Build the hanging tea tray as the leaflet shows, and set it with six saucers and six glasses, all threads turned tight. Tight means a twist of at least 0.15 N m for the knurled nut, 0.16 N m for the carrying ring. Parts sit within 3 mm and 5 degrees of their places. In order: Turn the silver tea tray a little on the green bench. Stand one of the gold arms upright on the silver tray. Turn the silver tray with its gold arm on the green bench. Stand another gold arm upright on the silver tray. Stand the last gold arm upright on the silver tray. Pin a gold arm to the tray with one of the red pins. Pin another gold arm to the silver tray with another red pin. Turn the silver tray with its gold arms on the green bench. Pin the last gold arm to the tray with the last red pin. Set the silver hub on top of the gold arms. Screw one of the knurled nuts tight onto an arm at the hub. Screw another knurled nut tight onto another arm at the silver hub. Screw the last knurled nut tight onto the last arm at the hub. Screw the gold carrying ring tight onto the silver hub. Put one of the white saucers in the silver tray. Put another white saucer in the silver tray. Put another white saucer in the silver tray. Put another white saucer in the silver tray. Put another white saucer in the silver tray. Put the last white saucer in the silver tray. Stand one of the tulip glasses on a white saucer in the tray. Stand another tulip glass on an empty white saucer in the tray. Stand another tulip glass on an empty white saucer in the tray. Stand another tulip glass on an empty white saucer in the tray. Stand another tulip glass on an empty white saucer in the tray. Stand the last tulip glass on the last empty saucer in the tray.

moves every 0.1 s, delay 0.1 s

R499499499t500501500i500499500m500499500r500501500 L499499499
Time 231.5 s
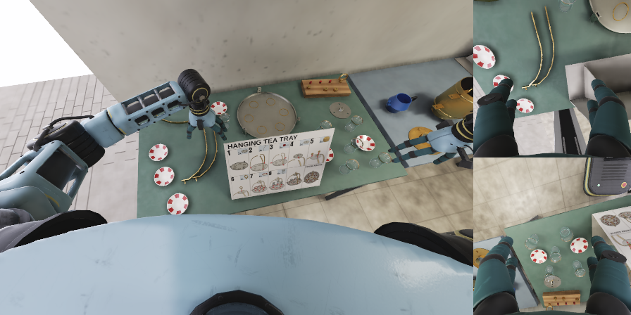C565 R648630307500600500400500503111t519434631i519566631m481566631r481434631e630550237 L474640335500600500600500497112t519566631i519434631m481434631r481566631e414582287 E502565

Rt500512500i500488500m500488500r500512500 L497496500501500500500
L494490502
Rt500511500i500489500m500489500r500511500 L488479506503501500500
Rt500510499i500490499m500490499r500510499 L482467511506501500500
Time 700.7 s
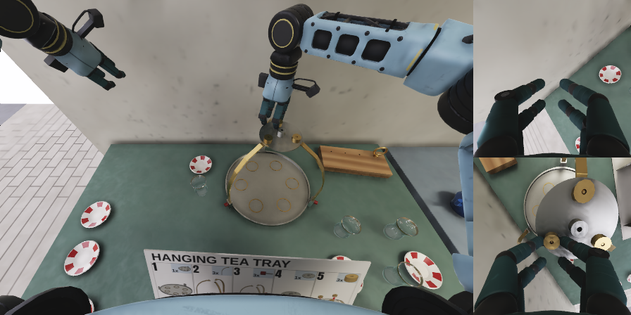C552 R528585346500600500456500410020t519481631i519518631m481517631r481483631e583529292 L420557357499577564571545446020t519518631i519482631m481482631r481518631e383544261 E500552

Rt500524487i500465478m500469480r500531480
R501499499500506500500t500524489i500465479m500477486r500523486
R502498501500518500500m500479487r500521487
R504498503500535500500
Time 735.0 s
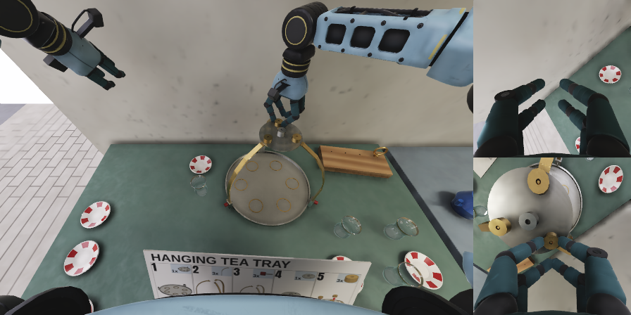C552 R535585347500600500423500564016t518482630i519515631m481505627r481495627e585524289 L420557357499577564571545446020t519518631i519482631m481482631r481518631e383544261 E500552

R501499497i498462474
Ri498462474
Ri498462474
Ri498462474
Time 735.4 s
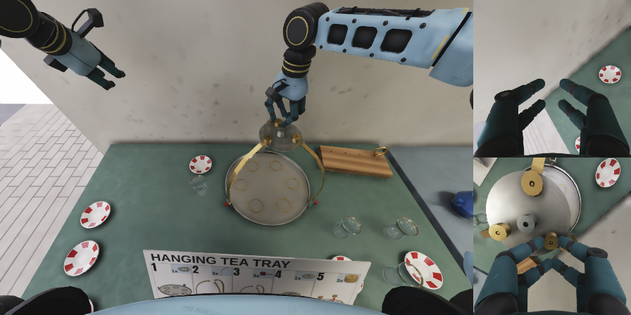C552 R535585347500600501430499571016t518482630i519515631m481505627r481495627e585523289 L420557357499577564571545446020t519518631i519482631m481482631r481518631e383544261 E500552

Ri498462474
R500498498500501500500t500519492i498469482m500479487r500520487
Rt500507498i499489496m500492497r500507497
Rt500499500i500501500m500501500r500499500
Rt501497500i500503500m500503500r500497500
R500499498t501495500i500505500m500505500r500495500
Rt501494500i500507500m500512502r500489502
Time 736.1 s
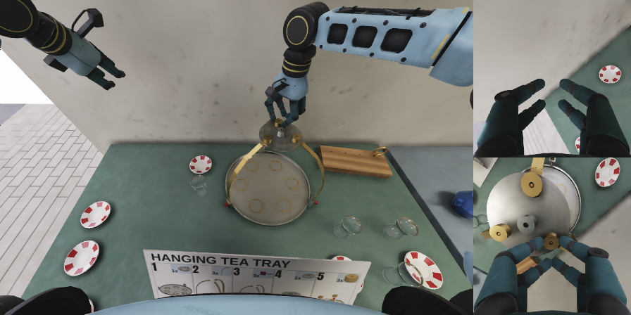C552 R535584347500600500430500572021t518480631i519517631m481507628r481493628e586523289 L420557357499577564571545446020t519518631i519482631m481482631r481518631e383544261 E500552

Rm500513502r500488503
Rt500500501i500503500m500512502r500489503
Rm500508502r500492502
Rt500502500
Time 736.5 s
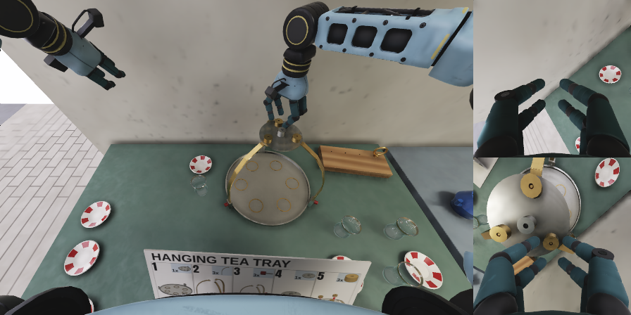C552 R535584347500600500430500572032t519475631i519523631m481517629r481483629e586523289 L420557357499577564571545446020t519518631i519482631m481482631r481518631e383544261 E500552

hold
hold
R500500501500481500500
R499501503499462499500e494507506
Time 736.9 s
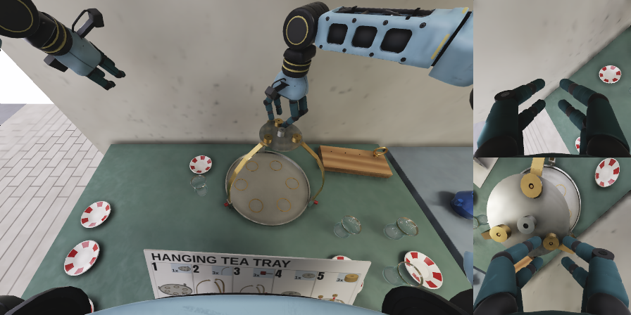C552 R535584347500600500430500571030t519477631i519523631m481523631r481477631e586523289 L420557357499577564571545446020t519518631i519482631m481482631r481518631e383544261 E500552

R496501504499447499500
R494500503500441500500
R492500501500439500500e493508506
R491499500500439500500e494507504
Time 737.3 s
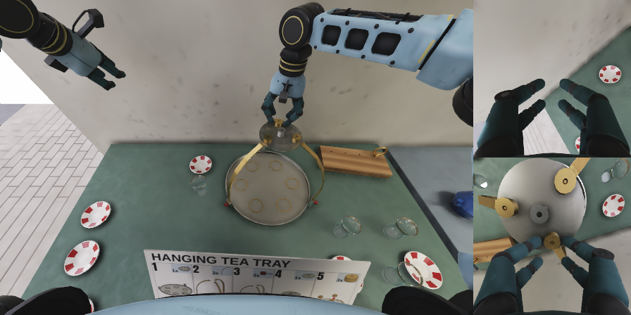C552 R534585349500600500403500523030t519477631i519523631m481523631r481477631e584526291 L420558357499577564571545446020t519518631i519482631m481482631r481518631e383544261 E500552

R491500498500439500500e494506504
R491500496500439500500e496507504
R492500495501439500500e498505503
R493500493500442500500e499505502
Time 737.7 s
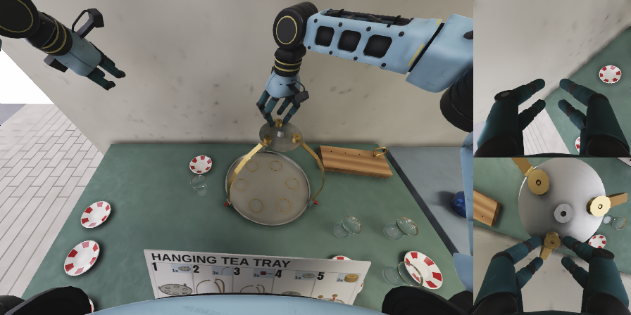C552 R531585348501600500407500464030t519477631i519523631m481523631r481477631e583528292 L420557357499577564571545446020t519518631i519482631m481482631r481518631e383544261 E500552

R496499494500458500500
R498499496500476500500
hold
hold
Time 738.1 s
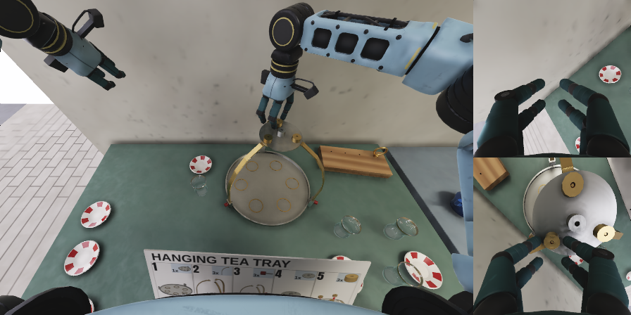C552 R529585347501600500439500421030t519477631i519523631m481523631r481477631e583529292 L420557357499577564571545446020t519518631i519482631m481482631r481518631e383544261 E500552

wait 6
R502500499500501500500
hold
hold
hold
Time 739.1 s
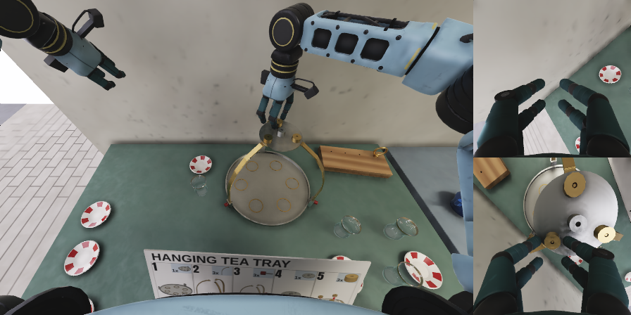C552 R529585347501600500439501421030t519477631i519523631m481523631r481477631e583529292 L420557357499577564571545446020t519518631i519482631m481482631r481518631e383544261 E500552

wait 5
Rt500511500i500489500m500490500r500510500
Rt500506498i500490497m500490497r500509497
Rt500515495i500476491m500476491r500524491
Rt500522489i500465480m500466480r500533481
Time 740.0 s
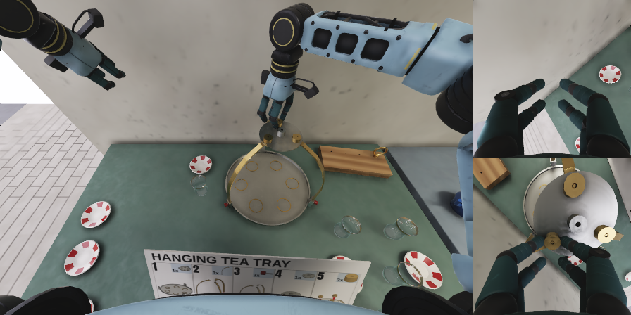C552 R529585347501600500439500421019t519482630i519518631m481515630r481485630e583529292 L420557357499577564571545446020t519518631i519482631m481482631r481518631e383544261 E500552

Rt500524488i500463478m500469480r500531481
Rt500524488i500463477m500475484r500524484
Rm500476484
R502499500
hold
R501499501
hold
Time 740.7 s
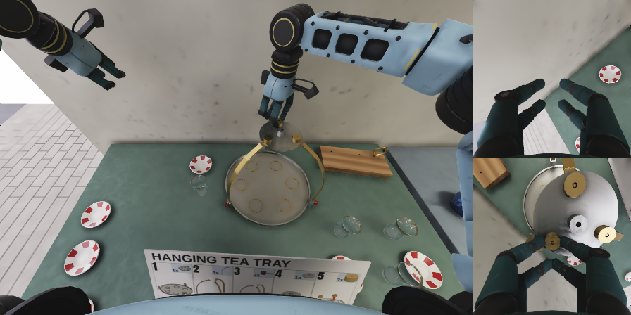C552 R529585347501600500439500421016t519484629i519517630m481505626r481495626e583529293 L420557357499577564571545446020t519518631i519482631m481482631r481518631e383544261 E500552

hold
hold
R501500499
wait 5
Rm500477484r500523484
Rm500478484r500522484
Rt500522489i500464478m500479484r500521485
Rt500511496i500481492m500491494r500509494
Rt500499500i500501500m500503500r500497500
Rt500498500i500502500m500506500r500494500
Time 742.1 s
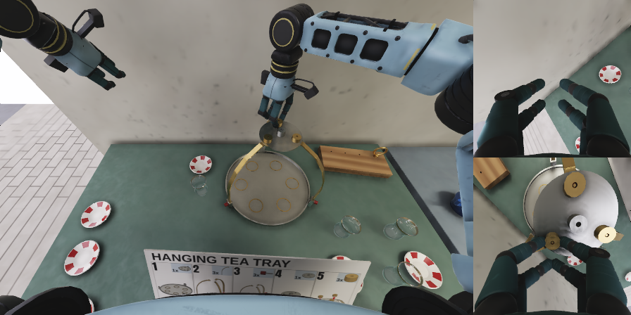C552 R529585347501600500439500421017t519484630i519517630m481505626r481494626e583530293 L420557357499577564571545446020t519518631i519482631m481482631r481518631e383544261 E500552

Rt500496500i500504500m500508501r500492501
Rt500496500i500503500m500506501
Rt500497500i500503500m500503501r500497501
Rt500501500
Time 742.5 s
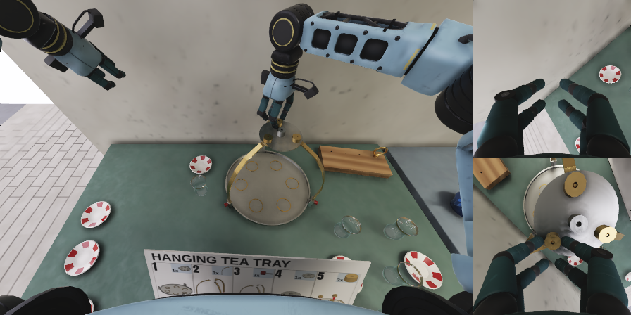C552 R529585347501600500439500421024t519480630i519521630m481512627r481487626e583529293 L420557357499577564571545446020t519518631i519482631m481482631r481518631e383544261 E500552

Rt500501500i500503500m500499500r500501500
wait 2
R503498501501522501500t500501500m500498500r500502500
R506498503501543501500
R509498504501561501500t500500501i500499501m500504501r500498501e500495498
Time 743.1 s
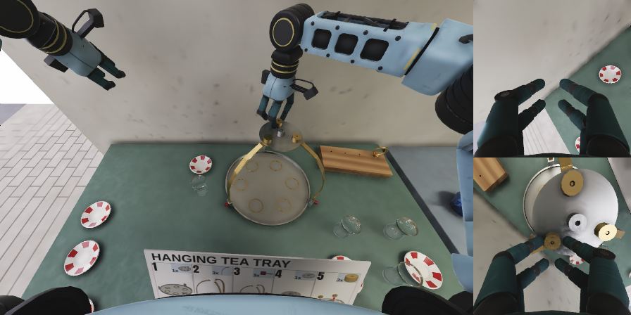C552 R529585348500600500431501428026t519481630i519523630m481511627r481488627e583529292 L420557357499577564571545446020t519518631i519482631m481482631r481518631e383544261 E500552

R511498503500567501500t500498500m500506502r500495502e500492497
R511498502500569501500t500498500m500507502r500494502e501493497
R512499500500569500500t500498500m500507502r500493502e502493496
R512499497500569500500t500498501i500501500m500506502r500494502e503493496
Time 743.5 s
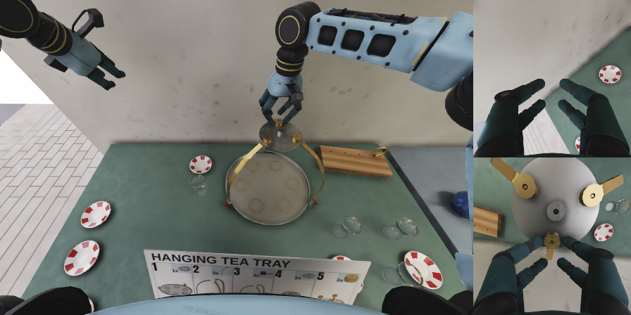C552 R532585349500600501400500494027t519479630i519522631m481516629r481484628e583527291 L420557357499577564571545446020t519518631i519482631m481482631r481518631e383544261 E500552

R511499496500566500500i500501500m500505502r500494502e504492495
R508499496500548500500m500504502r500496502
R505500497500527500500
hold
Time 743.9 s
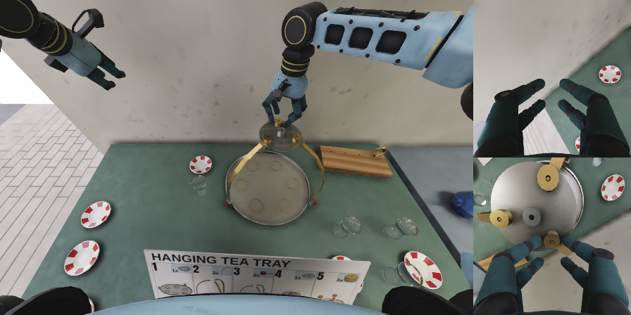C552 R535585348500600501415500553029t519477631i519523631m481521630r481479630e585525290 L420557357499577564571545446020t519518631i519482631m481482631r481518631e383544261 E500552

Rr500499500
hold
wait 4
R500499499t500510500i500489500m500490500r500511500
Rt500506498i500490497m500490497r500509498
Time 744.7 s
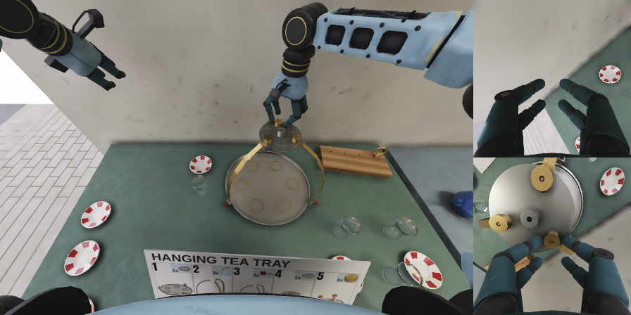C552 R535585348501600500420500561029t519478631i519523631m481523631r481477631e585525290 L420558357499577564571545446020t519518631i519482631m481482631r481518631e383544261 E500552

Rt500503500i500496500m500496500r500503500
Rt500499500m500495500r500504500
R500499499500497500500i500501500m500498501
R499499499500493500500
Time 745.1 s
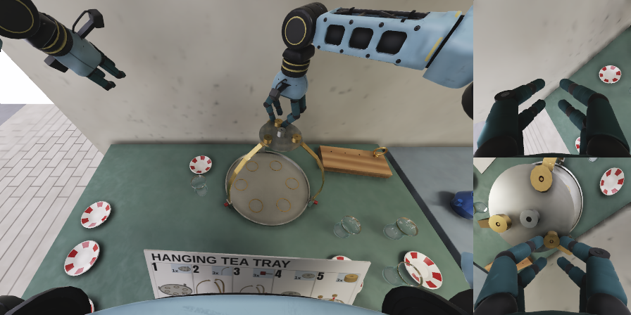C552 R535585348501600500420500560021t519481631i519518631m481515631r481484630e585525290 L420558357499577564571545446020t519518631i519482631m481482631r481518631e383544261 E500552

R499500499500490500500t500506498i500492497m500493497r500506498
R499500500500488500500t500516494i500476490m500479489r500520490
R499500500500488500500t499525488i500464480m500468479r500531480
R499499500500487500500t499526487i500463477m500471479r500529479
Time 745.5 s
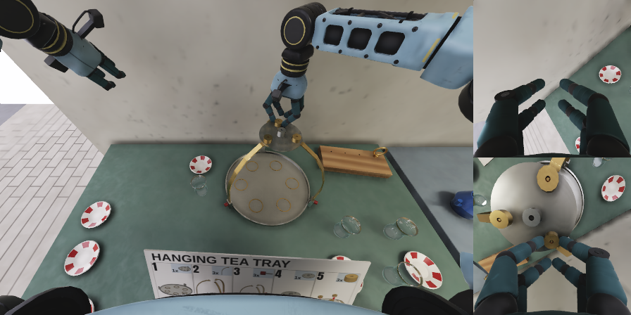C552 R535585348501600500414501551017t519482630i519516630m481505627r481494628e585525290 L420558357499577564571545446020t519518631i519482631m481482631r481518631e383544261 E500552

R499499500500487500500t499526487i500463477m500473481r500527481
R499499500500488501500
hold
R500499499501495500500
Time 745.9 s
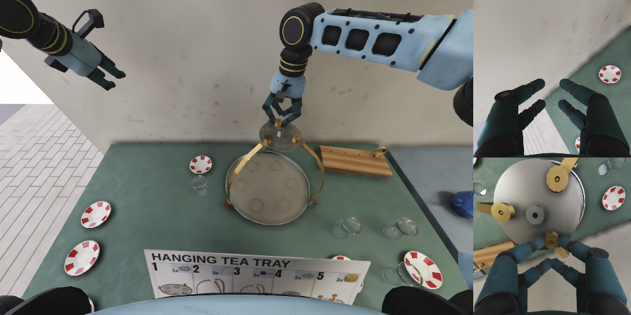C552 R534585349500600500408500539016t519483630i519516630m481504627r481494627e584526291 L420558357499577564571545446020t519518631i519482631m481482631r481518631e383544261 E500552

R501499499
R501499499500499500500
hold
hold
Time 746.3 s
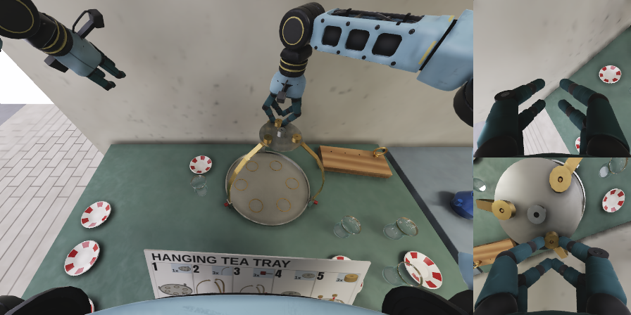C552 R534585349500600501407500537016t519483630i519516630m481504627r481494627e585526291 L420558357499577564571545446020t519518631i519482631m481482631r481518631e383544261 E500552

hold
R499499499500489500500e496499501
R498499500500479500500
R496499500500471500500
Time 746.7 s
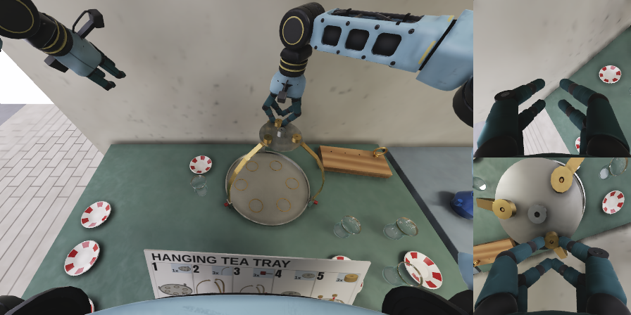C552 R534585349500600500405500532016t518483630i519516630m481504627r481494627e584526291 L420558357499577564571545446020t519518631i519482631m481482631r481518631e383544261 E500552

R496499500500468500500
R496499499500467500500
R496499499500467500500e495503503
R495499498501467500500
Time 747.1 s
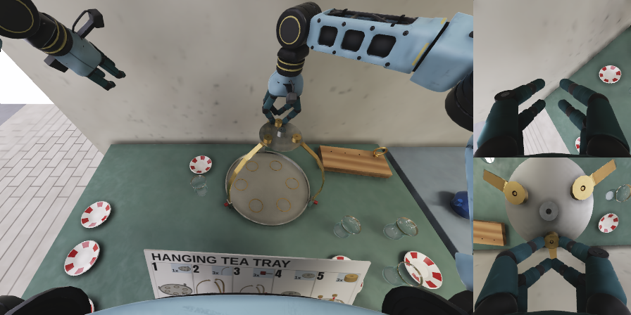C552 R532585349500600500400500497016t518483630i519516630m481504627r481494627e584528291 L420558357499577564571545446020t519518631i519482631m481482631r481518631e383544261 E500552

R496499498501467500500
R496499498500466500500
R496499497500466500500
R496499497500467500500
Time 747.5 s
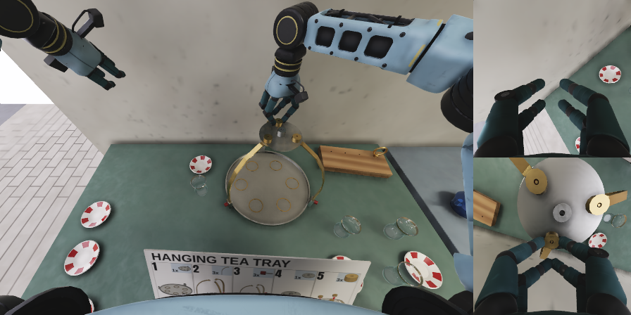C552 R530585349500600501408500461016t518483630i519516630m481504627r481494627e583528292 L420557357499577564571545446020t519518631i519482631m481482631r481518631e383544261 E500552

R496499496500467500500e498502501
R497499496500467500500i499463476e498501501
R497499496500467500500e499502501
R497499495500467500500e500502501
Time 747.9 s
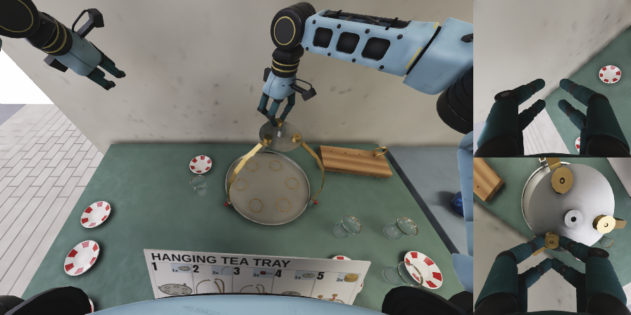C552 R529585348500600501429500430016t518483630i519516630m481504627r481494627e583529292 L420557357499577564571545446020t519518631i519482631m481482631r481518631e383544261 E500552

R498499495500469500500e500503501
R499499496500477500500e500502501
Rt501525488i499462476
Ri499462476
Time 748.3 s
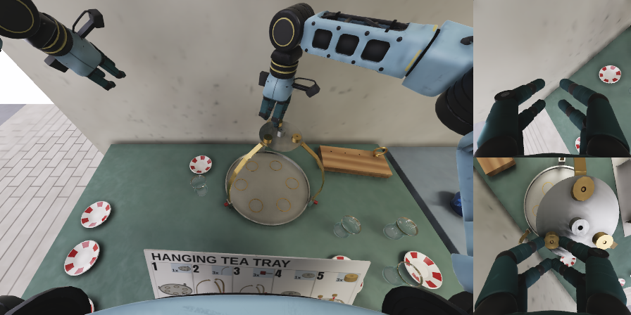C552 R528585346500600500454500411016t518483630i519516630m481504627r481494627e583530293 L420558357499577564571545446020t519518631i519482631m481482631r481518631e383544261 E500552

Ri499462476
Ri499462476
Rt499525488i499463476
Ri499463476
Ri499462476
Ri499462476
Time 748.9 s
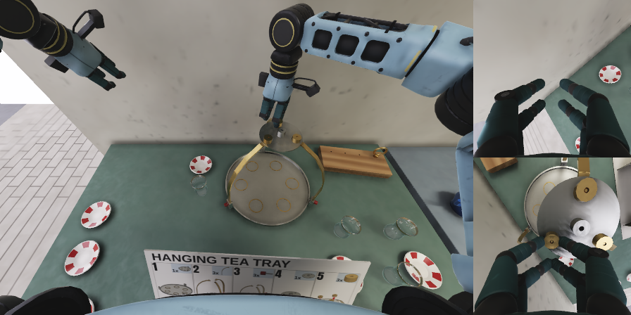C552 R528585346500600500456500410016t519483630i519516630m481504627r481494627e583530293 L420558357499577564571545446020t519518631i519482631m481482631r481518631e383544261 E500552

Ri499462476
R501500500500504500500i499462476
R502500502500513500500i499462476
R503500504500520500500i499462476
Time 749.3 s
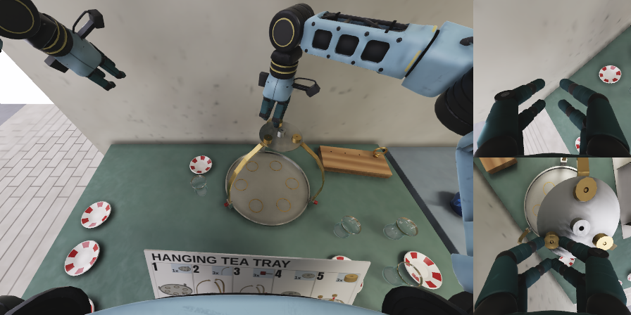C552 R528585347500600500454500411016t518483630i519516630m481504627r481494627e583530293 L420558357499577564571545446020t519518631i519482631m481482631r481518631e383544261 E500552

R503499504500525500500i499462476
R504499504500527500500i498462476
R504500504500528500500i498462475e497497499
R504500503501528500500i498462475e497495499
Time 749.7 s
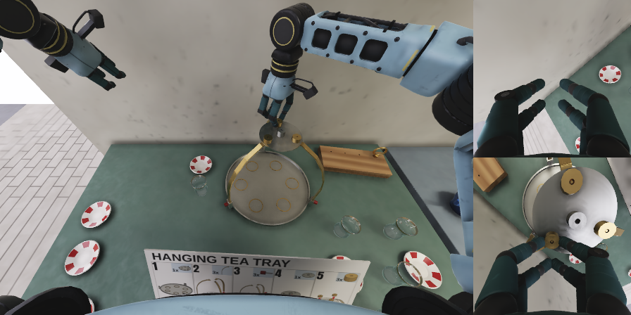C552 R529585348500600500435500424016t518484630i519516630m481504627r481494627e583530293 L420558357499577564571545446020t519518631i519482631m481482631r481518631e383544261 E500552

R504499503501527500500i498462475
R505499502501527500500i498462475
R505499502500527500500i498462475
R505500502500528500500i498462475
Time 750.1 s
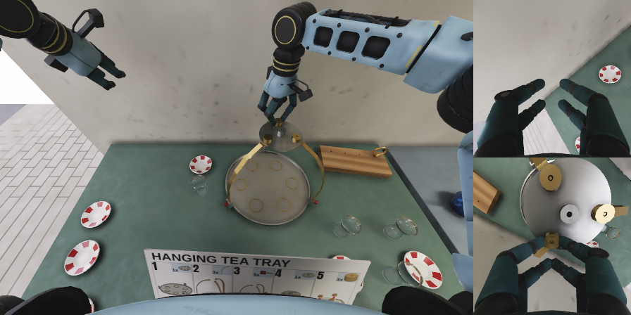C552 R530585349500600500413500451016t518484630i519516630m481504627r481494627e582529293 L420557357499577564571545446020t519518631i519482631m481482631r481518631e383544261 E500552

R505500502500528500500i498462475
R505499501500528500500i498462475
R505499501500528500500i498462475e499496499
R505499501500527500500i498462475e499495498
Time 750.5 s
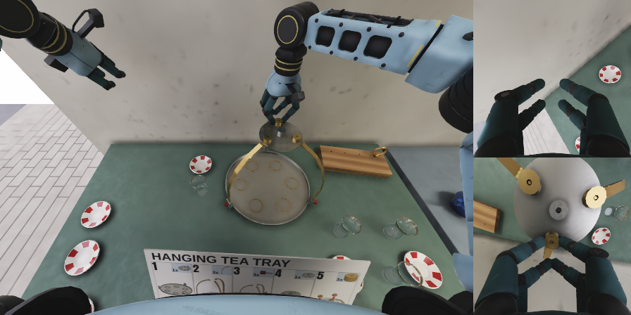C552 R531585349500600500402500480016t518483630i519516630m481504627r481494627e583529292 L420557357499577564571545446020t519518631i519482631m481482631r481518631e383544261 E500552

R505499500501527500500i498462475
R506499499501528500500i498462475
R506499499500528500500i498462475
R506500499500528500500t501524488i498462475
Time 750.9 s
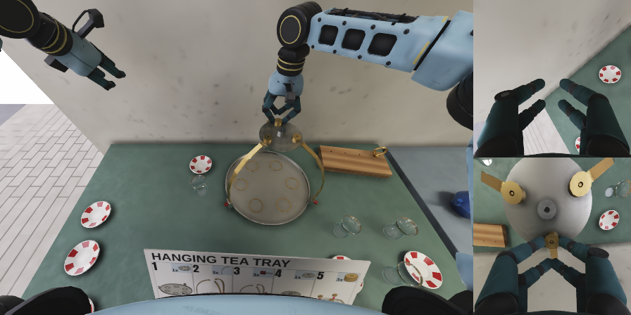C552 R533585349500600501401500510016t518483630i519516630m481504627r481494627e583527292 L420557357499577564571545446020t519518631i519482631m481482631r481518631e383544261 E500552

R505500499500528500500i498462475
R505500498500528500500i498462475e500495498
R505500497500528500500i498462475
R505499497500527500500t499524488i498462475
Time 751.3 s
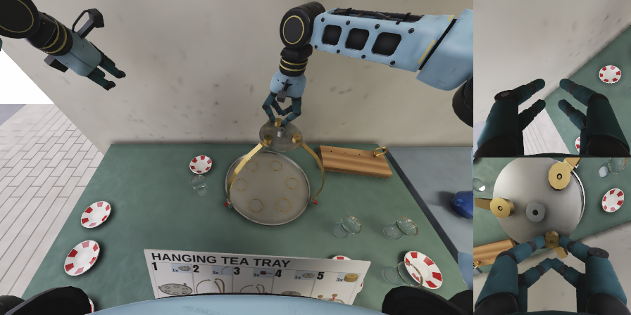C552 R534585349500600501409500540016t520483630i519516630m481504627r481494627e584526291 L420557357499577564571545446020t519518631i519482631m481482631r481518631e383544261 E500552

R505499497500527500500i498462474
R505499496500527500500i498462474
R504500496500528500500i498462475
R504500496500528500500i498462475
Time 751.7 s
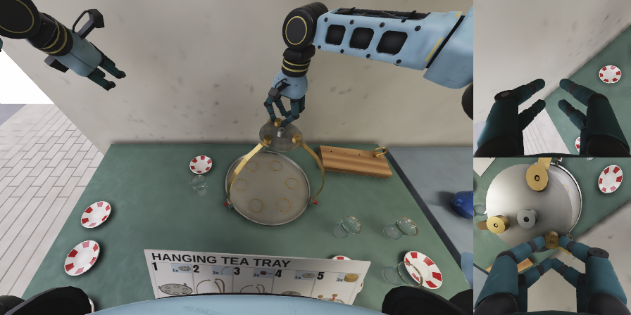C552 R535585348500600501425500566016t519483630i519516630m481504627r481494627e585525290 L420558357499577564571545446020t519518631i519482631m481482631r481518631e383544261 E500552

R504500496500528500500i498462475e499495498
R503499496500523500500i498462475
Ri498462474
Ri497462474
